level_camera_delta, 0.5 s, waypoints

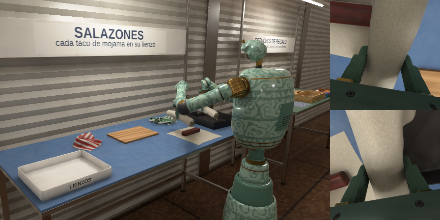R 326 505 2108, 0 100 0, 80 0 61, 50. L 120 505 1879, -1 100 0, -79 0 -61, 50. Base. Camera 643, 1 24 97, 100 -2 0

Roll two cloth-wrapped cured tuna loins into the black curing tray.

R501499500500500500496 L500499500500500500496 B501463500
